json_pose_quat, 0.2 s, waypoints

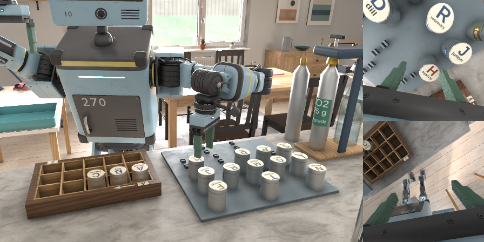R 345 -198 390, 0 0 -100, 0 -100 0, 110. L 396 372 105, 0 0 -100, 87 -48 0, 68. Base. Camera 1223 327 505, -94 -3 -35, -3 100 1
{"right": {"position": [0.345, -0.198, 0.390], "rotation": [0.000, -1.000, -0.001, 0.000], "gripper": 0.110}, "left": {"position": [0.396, 0.372, 0.105], "rotation": [0.001, 0.862, 0.508, 0.001], "gripper": 0.068}, "base": [0.000, 0.000, 0.000]}

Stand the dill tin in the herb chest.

{"left": {"position": [0.376, 0.423, 0.104], "rotation": [0.001, 0.866, 0.500, 0.001]}}
